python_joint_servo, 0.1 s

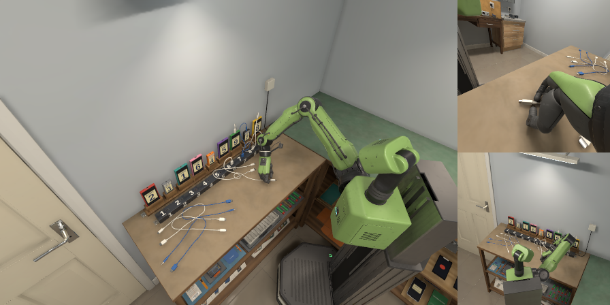R joints -47 132 100 52 81, 390 -286 1, -33 9 -94, 26 97 0, 7, tips 17 32 107, 18 63 108, 7 43 73, -10 40 66. Torso joints 570. Base. Camera 446 538 1041, 14 -68 -72, -98 -18 -3
arm.servo_j([-0.825, 2.306, 1.739, 0.907, 1.408])
arm.gripper.move(0.007)
arm.move_thumb(0.017, 0.032, 0.107)
arm.move_index(0.018, 0.063, 0.108)
arm.move_middle(0.007, 0.043, 0.073)
arm.move_ring(-0.010, 0.040, 0.066)
torso.move(0.570)
base.move(0.000, 0.000, 0.000)

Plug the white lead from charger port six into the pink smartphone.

arm.servo_j([-0.819, 2.306, 1.737, 0.917, 1.414])
arm.move_thumb(0.017, 0.031, 0.107)
arm.move_index(0.018, 0.062, 0.108)
torso.move(0.569)
